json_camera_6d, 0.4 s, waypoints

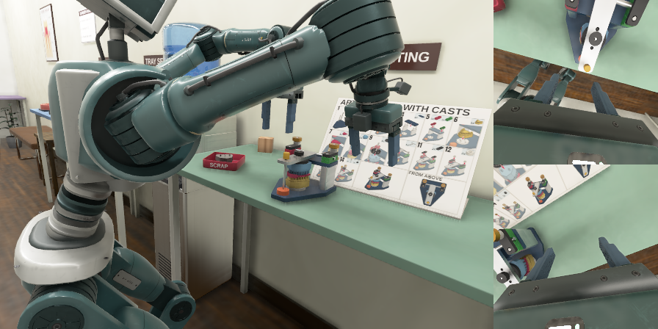R 292 -22 688, 22 87 44, 56 26 -79, 84. L 79 -98 771, -4 96 27, 76 20 -62, 62. Base. Camera 313, 4 -96 -28
{"right": {"position": [0.292, -0.022, 0.688], "rotation": [0.801, -0.416, 0.430, 0.557, 0.258, -0.789], "gripper": 0.084}, "left": {"position": [0.079, -0.098, 0.771], "rotation": [0.652, -0.183, 0.736, 0.758, 0.205, -0.620], "gripper": 0.062}, "base": [0.000, 0.000, 0.000]}

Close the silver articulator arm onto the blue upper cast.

{"right": {"position": [0.292, -0.022, 0.688], "rotation": [0.801, -0.416, 0.430, 0.557, 0.257, -0.789], "gripper": 0.084}, "left": {"position": [0.063, -0.118, 0.770], "rotation": [0.651, -0.182, 0.737, 0.758, 0.209, -0.618], "gripper": 0.062}, "base": [0.000, 0.000, 0.000]}
